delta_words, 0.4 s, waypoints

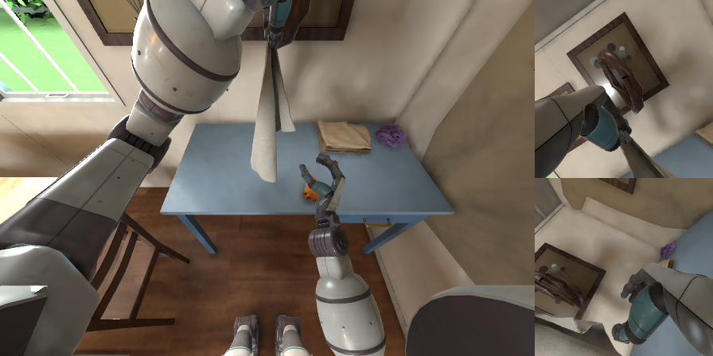R 154 446 407, -52 -17 84, 85 1 53, 59, tips 21 18 153, 30 97 155, 5 98 155. L 18 121 519, 3 85 53, -4 53 -85, 0, tips 20 -47 154, 30 -59 154, 5 -63 155. Base. Head 0 52. Camera 1543, 0 79 61, 100 0 0

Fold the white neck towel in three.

R left 2 near 1 close 1t500500500i500500500m500500500 L right 0 tipaway 0t502489497i500504498m500505498 B500500500 E501500
